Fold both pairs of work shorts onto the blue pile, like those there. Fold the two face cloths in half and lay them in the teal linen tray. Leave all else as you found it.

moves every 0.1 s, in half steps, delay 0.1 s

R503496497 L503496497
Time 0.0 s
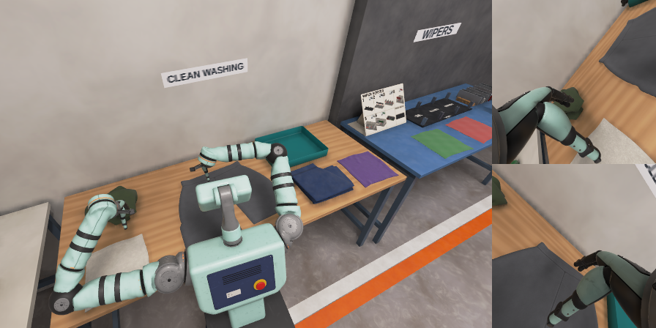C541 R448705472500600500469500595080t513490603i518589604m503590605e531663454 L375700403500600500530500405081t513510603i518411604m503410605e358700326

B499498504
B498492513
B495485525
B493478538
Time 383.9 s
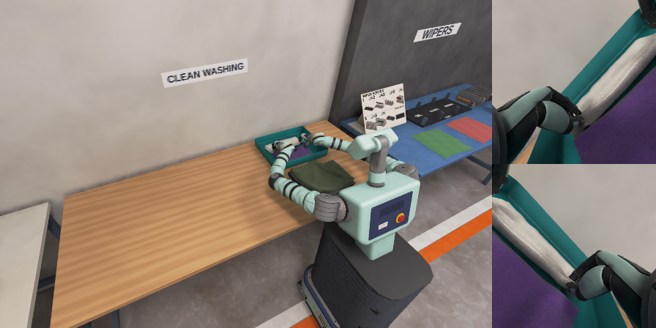C541 R593757601486593534463463585002t511536602i514551605m503551605e676729534 L547757581486593534537537415000t516463603i517448606m503454604e537726475

hold
hold
hold
R502494496t504520490i503483493 L502494496t501478489i499520492m501506497
R503492495497500500500t504519491i503484494m500492497 L503492495497500500500t499490495i500513495m500502498
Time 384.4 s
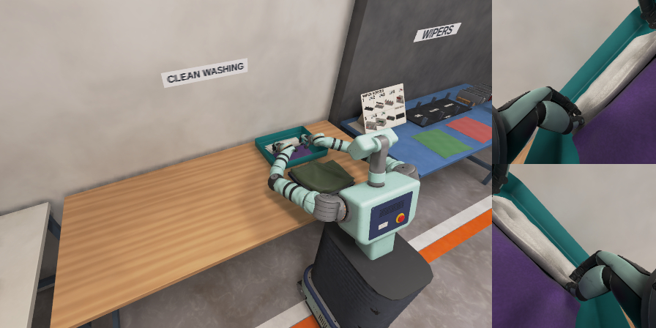C541 R593758600486593533463464586002t511536602i514551605m503551605e677729534 L547758580486593533537536414000t516463603i517448606m503454604e537727474

R503492495t503513495i502488496m500494498 L502492493t498504500i502504499m500497501
R502492493497500500500t501500500i501496499m500499500 L502494493497500500500t498508501i503502500m500496501
R504492492t500491501i501502500m500502500 L502494493t496512501i502497499m500492501
R502492493499500498500t500491501i500501500m500501500 L502492493499500498500t497509501i501498500m500496501
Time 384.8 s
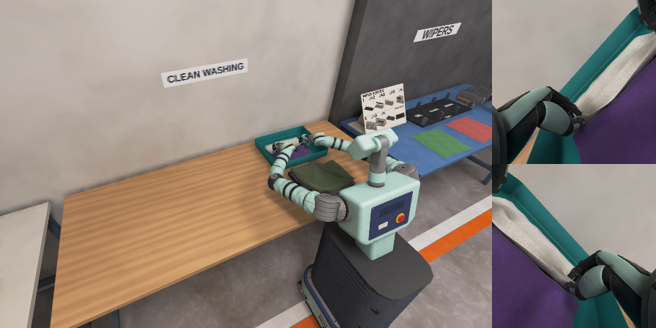C541 R594757599486594531463466586004t513535603i517551605m503551605e677729534 L547757579486594531537534414005t515468604i517450606m503451605e536726474

R502494493t499487501i500506500m500505500 L503492495497500497500t498508500i501494500m500494500
R502494493497500500500t499493501i500503500m500502500 L503492495t500503500i500497500m500498500
R503492495496500498500t500493500i500506500m500506500 L502492493497500500500t500504500i500495500m500495500
R503492495t500498500i500502500m500503500 L502492493t501502500i500498500m500498500
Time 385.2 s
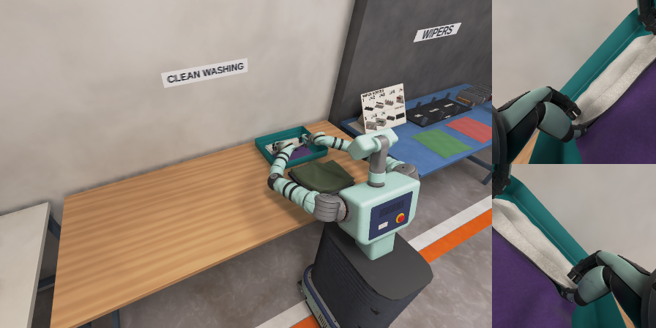C541 R594756598487594530463467587019t513523604i518555605m503555605e677729534 L548756579488595530537533413020t512477604i518445605m503445605e536726474

R502494493499500498500t500495500i500505500m500506500 L502492493497500500500t500505500i500494500m500494500
R504494492497500500500t500498500i500502500m500502500 L502492493t500502500i500498500m500498500
R504492492497500500500t500494500i500506500m500505500 L502492493499500498500t500506500i500494500m500494500
R503492495 L503494495
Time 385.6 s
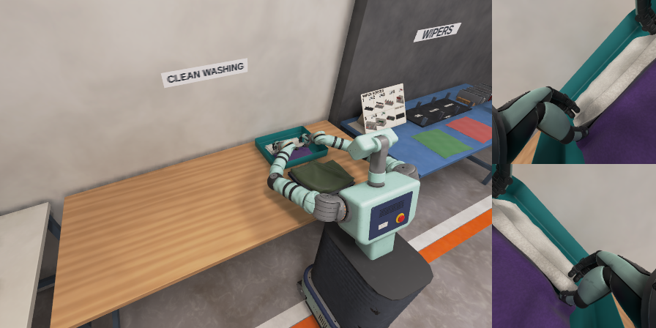C541 R594755597488595528463469588028t513519604i518560605m503560605e677728534 L548755578488595528537531412028t513480604i518440605m503440605e536725474

R502494496499500498500 L503496495497500500500
L502496496
hold
hold
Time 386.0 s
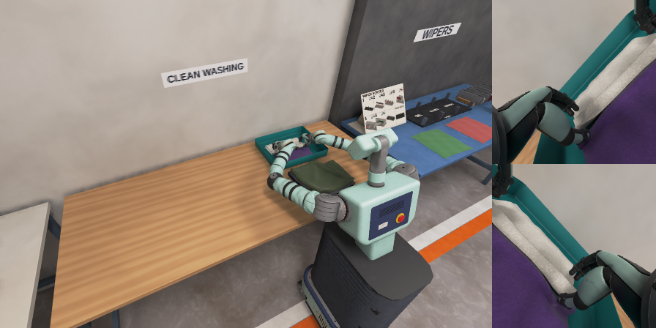C541 R595755597489596527462471588036t513515604i518564605m503564605e677728535 L548755577488596527537529412036t513485604i518436605m503436605e536725474

R500494503 L500494503
R498494507 L498492507
R496494508 L496494508
R496492508m500501500 L496492508t500501500
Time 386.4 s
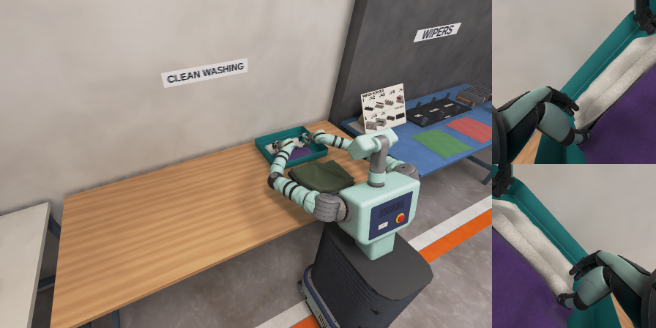C541 R594755598489596527462471588036t513515604i518564605m503564605e676727535 L548754578488596527537529412036t513485604i518436605m503436605e536724475

R498482504 L497484505
R500474503t500499500i500501500 L501476502t500501500i500499500m500499500
R500472500 L502474499t500501500
R502472499t500497500i500502500m500502500 L499470498t500503500i500498500m500498500
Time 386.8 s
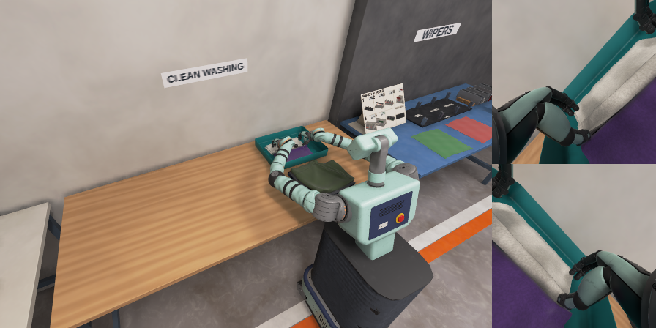C541 R593751600489596527462471588038t513514604i518565605m503565605e675725535 L547751580488596527537529412038t513486604i518436605m503435605e537722476

R503460495504500502500i500502500 L501460494504500502500m500498500
R504448489505500503500i500502500m500503500 L505448488507500502500i500498500m500498500
R506442485507500505500t500498500i500503500e509480505 L507442486507500502500t500502500i500497500m500497500
R506442485508500504500t500498500m500502500e509478505 L507442486507500502500t500502500
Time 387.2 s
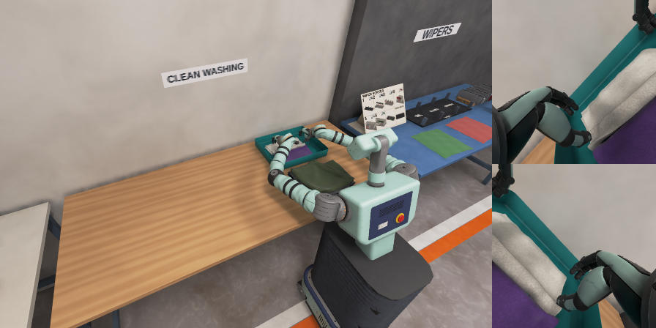C541 R594744599487595529463468587042t513512604i518566605m503567605e676723535 L547744579487595529537532413042t513488604i518434605m503433605e536720476

R507442486507500502500t500497500i500503500m501503500 L507442486508500504500t500503500i500497500m500497500
R505442488507500502500 L504444486508500504500
R505442488508500504500t500496500i500503500m500503500 L504444486507500502500t500504500i500497500m500497500e494476499
R504448486507500502500 L505446488505500503500
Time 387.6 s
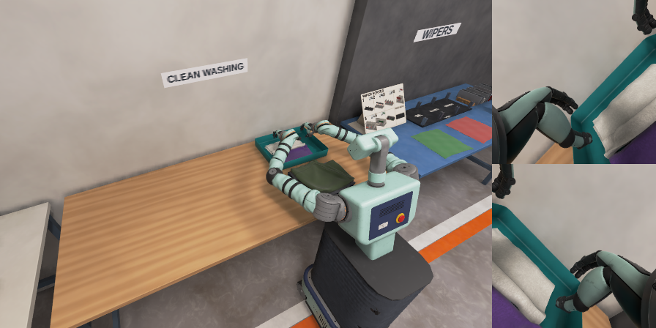C541 R595730597485592535464462585048t512509604i518570605m504570605e679717537 L549730577485592535536538415048t512491604i518430605m503430605e533715474

R505466491m500502500 L505464491504500502500
R503488495501500502500
hold
R500498500
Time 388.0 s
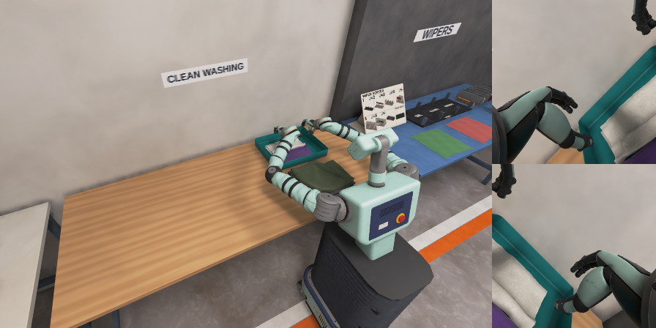C541 R595724595484591538464459584052t512507604i518572605m504572605e679716537 L549724575484591538536541416052t512493604i518429605m503428605e532713474

hold
R506492495t500498500i500503500m500502500 L501492492501500502500t500502500i499497500m500498500
R526478484504500502500t500497500m500503500 L492480468505500503500t500503500m500497500
R545466473510500502500t500498500m500502500 L484466443508500504500t500502500m500498500
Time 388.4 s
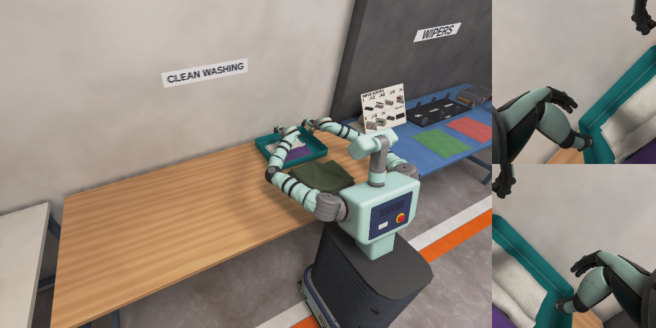C541 R596724595484591538464459584054t512506604i518572605m504573605e680716537 L549724575484591538536541416053t512494604i518428605m503428605e532713474

R554460468511500504500t500496500i500504500m500504500 L483458432511500504500t500504500i500496500m500496500
R557458469512500505500t500498500i500502500m500502500 L481458430511500504500t500502500i500498500m500498500
R556458470511500504500t500495500i500505500m500505500 L480460431511500504500t500506500i500495500m500494500
R554460471511500504500t500498500i500502500m500502500e554490497 L481460433511498504500t500502500i500498500m500498500
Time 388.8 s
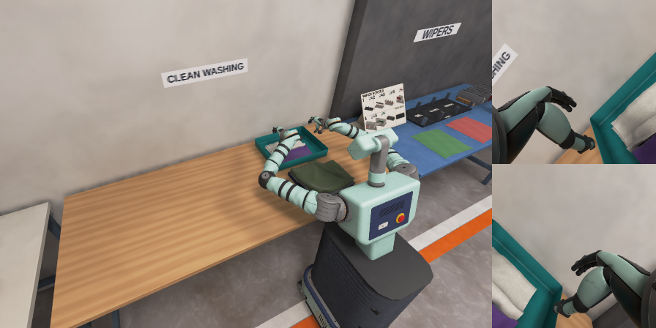C541 R607716590480587545466451580061t512503604i518576605m504576605e692716538 L545716562481587545534549420061t512497604i517424605m503424605e522713463

R556464470511500504500t500494500i500506500m500506500 L480462431509498505500t500506500i500494500m500494500
R559464467509500505500t500497500i500502500m500502500 L480466428509500505500t500502500i500497500m500498500e465484441
R560470466509500505500t500495500i500505500m500505500 L480472428509500505500t500505500i500495500m500495500e466484437
R563478466511500504500i500502500m500503500 L479478427509500505500i500498500e470488432
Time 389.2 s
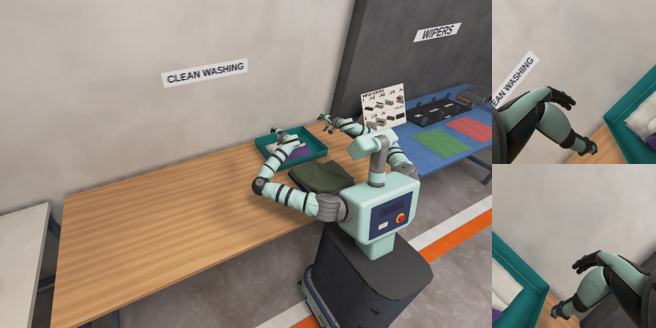C541 R619708584477582552468443575071t512497604i518582605m504581605e705715536 L541708547478582553532557425072t512503604i517418605m503419605e514710451

R563484466510500502500t501496500i500504500m500505500 L479482427511500504500t501504500i500497500m500495500e473488426
R565486465510502502500m500503500 L477486425510500502500
R567488465509502505500t500497499i500503499m500504499 L477488425508500504500t500503499i500497499m500497500
R567486465509500505500m500502500 L477488425509498505500m500498500
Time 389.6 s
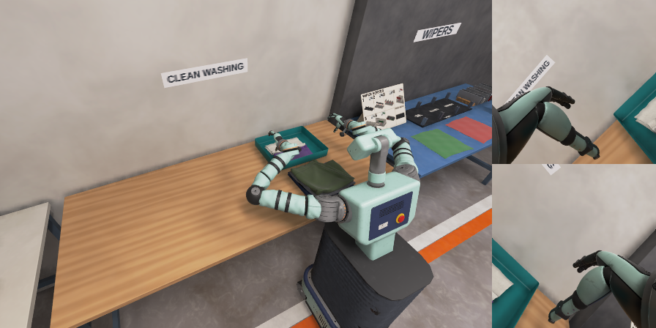C541 R633705577475577559470436570080t513493604i518586605m503586606e721713531 L536704531475577559530564430081t513507604i518414605m503414605e508707433

R567486465510500502500t500497499i500503499m500503500 L479486424509498505500t500503499i500497499m500497500
R561488468510500502500 L480488428508500504500
R538492480 L489492455504500502500
hold
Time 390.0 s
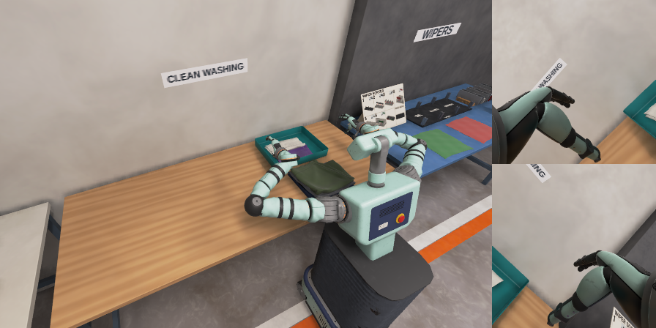C541 R647702570472571565472429565080t513490603i518589604m503589605e737709521 L531702516472571565528571435081t513510603i518412605m503411606e507697411

hold
hold
hold
hold
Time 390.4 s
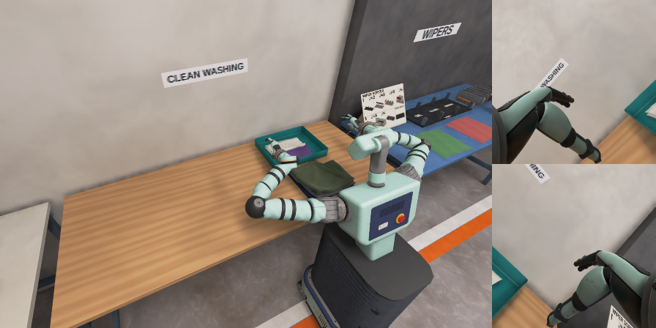C541 R648702570472571565472429565080t513489603i518590604m503589605e739708520 L530702514472571565528571435081t513511603i518411604m503411606e508695408

R503494495 L502496493
L502496496
R503496497 L500496497
hold
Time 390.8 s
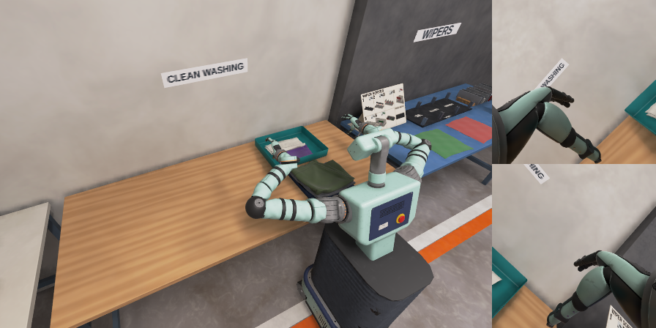C541 R648702569472571565472429565080t513489603i518590604m503589605e739708520 L531702514472571565528571435081t513511603i518411604m503411606e508695408

R500496497
hold
hold
hold
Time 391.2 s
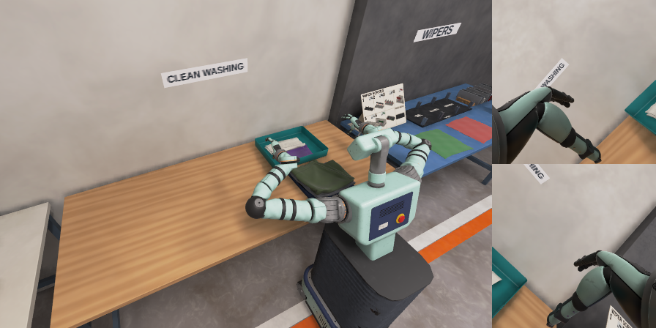C541 R648702569472571565472429565080t513489603i518590604m503589605e739708520 L531702514472571565528571435081t513511603i518411604m503411606e508695408

hold
hold
hold
hold
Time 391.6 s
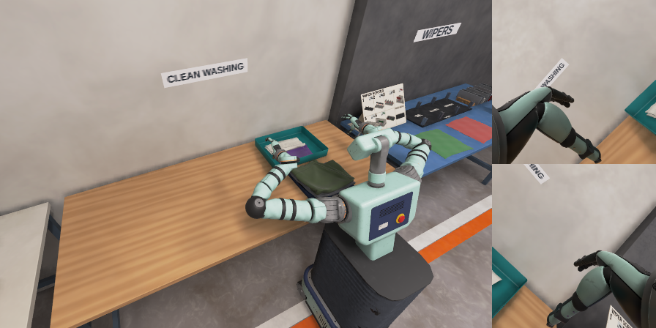C541 R648702569472571565472429565080t513489603i518590604m503589605e739708520 L531702514472571565528571435081t513511603i518411604m503411606e508695408

hold
hold
hold
hold
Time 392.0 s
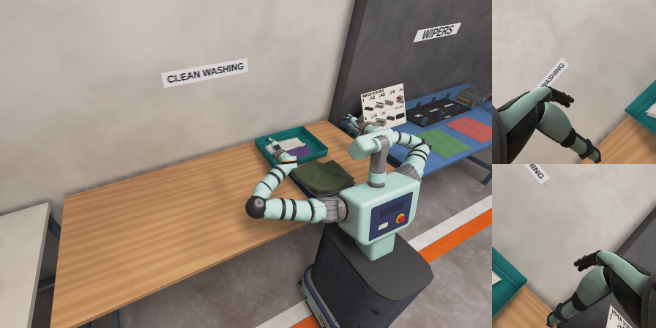C541 R648702569472571565472429565080t513489603i518590604m503589605e739708520 L531702514472571565528571435081t513511603i518411604m503411606e508695408

done
